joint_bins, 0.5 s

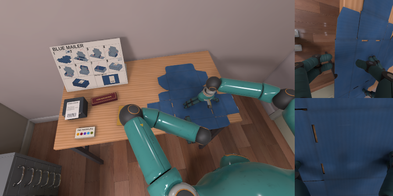R joints 90 38 -72 83 77 -82 -26, 539 -65 -4, 5 1 -100, 0 100 1, 126, tips 0 -102 125, 12 103 128, -12 103 128. L joints 100 46 -94 137 48 -86 -62, 384 72 33, 46 -1 -89, 89 0 46, 52, tips 0 35 133, 12 -34 133, -12 -34 134. Torso joints 434. Base. Camera 103 294 880, 52 -3 -85, -14 -99 -5

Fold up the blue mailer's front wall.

128 128 128 128 128 128 128 255 128 128 129 128 127 129 128 128 128 120 127 122 108 118 144 116 106 128 128 128 128 128 128 128 128 128 128 128 128 128
